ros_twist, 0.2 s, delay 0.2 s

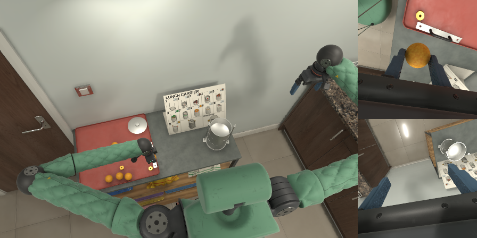R 475 -509 695, 0 0 -100, 0 100 0, 110. L 509 204 195, 7 -19 -98, 99 14 5, 45. Base. Camera -71 227 1611, 49 -14 -86, -23 -97 3

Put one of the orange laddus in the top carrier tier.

right_twist: {linear: {x: -0.001, y: -0.002, z: 0.000}, angular: {x: 0.00, y: 0.00, z: 0.00}}
right_gripper: {position: 0.110}
left_twist: {linear: {x: 0.056, y: -0.216, z: 0.085}, angular: {x: 0.35, y: 0.04, z: -0.39}}
left_gripper: {position: 0.043}
cmd_vel: {linear: {x: 0.000, y: 0.000}, angular: {z: 0.00}}
